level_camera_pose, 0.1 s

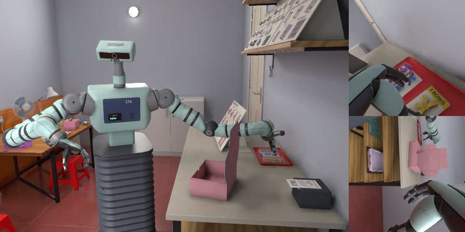R -385 400 1002, 17 84 -51, 95 0 33, 56, tips 13 5 105, 18 73 105, 4 74 105. L 550 513 1476, 31 95 -2, -23 6 -97, 68, tips 13 1 104, 18 -79 105, 3 -79 105. Base. Camera 573, 0 20 98, 100 2 0
R404600500517584449595500533056t500500500i500500500m500500500 L637628619531595498477506403068t500500500i500500500m500500500 B500500500

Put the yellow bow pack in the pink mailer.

L637629619531595498478506403069t500501501i500499500m500499500
